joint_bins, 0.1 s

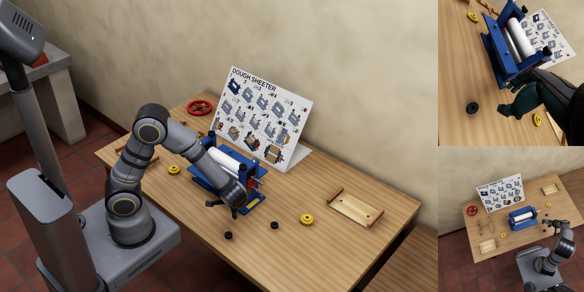R joints 34 18 -15 127 62 48 -129, 355 -169 912, 0 0 -100, 84 54 0, 38, tips 13 14 104, 18 65 105, 3 65 105. Torso joints 573. Base. Camera -374 -855 2015, 54 56 -64, 70 -71 -3

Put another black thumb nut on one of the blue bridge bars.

132 137 130 127 130 128 113 119 128 128 128 128 128 128 128 128 128 128 128 128 128
